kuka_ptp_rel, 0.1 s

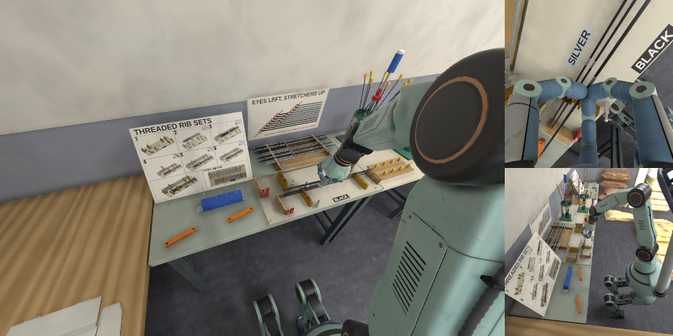R joints 33 8 113 22 39 132, 414 -218 73, 22 0 -98, -98 -1 -22, 1, tips 0 -11 131, 6 4 133, -7 4 132. Torso joints 66. Base. Head -18 45. Camera 86 185 586, 67 -22 -71, -31 -95 0

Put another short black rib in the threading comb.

PTP_REL {A1 -0.09, A2 0.28, A3 0.21, A4 0.17, A5 -0.47, A6 -0.16}
GRIP(0.0)
